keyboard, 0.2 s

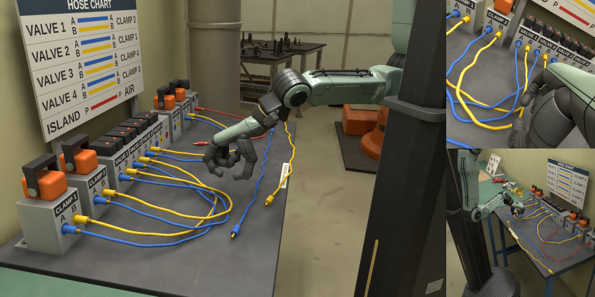R 12 403 765, -7 99 -14, -91 -1 41, 12, tips 22 34 129, 24 78 131, 8 52 90, -13 49 80. Base. Camera 462, 0 39 92, 100 0 0

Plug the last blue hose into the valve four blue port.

> d10 f9 s45 q6
